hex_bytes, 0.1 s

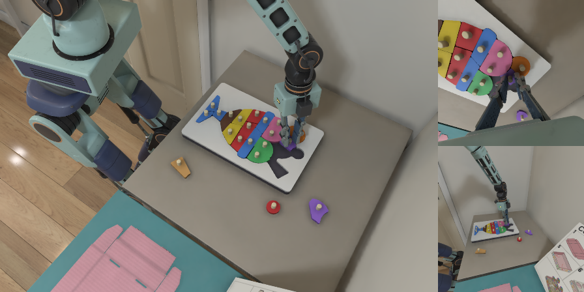R 194 838 535, 6 99 -15, 95 -1 31, 19. Base. Camera 1634, 0 86 52, 100 0 0

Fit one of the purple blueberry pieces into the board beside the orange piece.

7F47FE7B4800800800DBD800800800
